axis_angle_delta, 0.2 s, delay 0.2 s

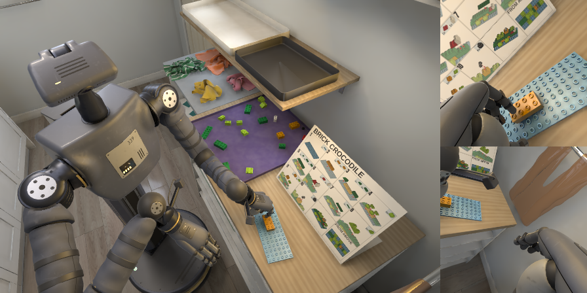R 419 -75 205, 0 0 -100, 99 15 0, 96, tips 15 -12 123, 21 106 124, 4 106 125, -13 107 122, -28 104 102. L 508 170 53, -7 -7 -100, -71 -70 10, 26, tips 14 -19 124, 15 -75 126, 6 -44 74, -10 -40 66, -21 -39 60. Base. Camera 676 -265 976, -40 54 -74, 85 53 -7

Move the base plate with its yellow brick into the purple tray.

right position: 0.0 0.0 -0.1
left position: 2.3 0.5 0.0; rotation: 0.65 -0.72 -0.23 4.4; gripper: 2.7; thumb: 0.1 0.1 0.1; index: 0.0 0.0 0.0; middle: 0.0 0.0 0.0; ring: 0.0 0.0 0.0; little: 0.0 0.0 0.0
base: 0.0 0.0 0.0
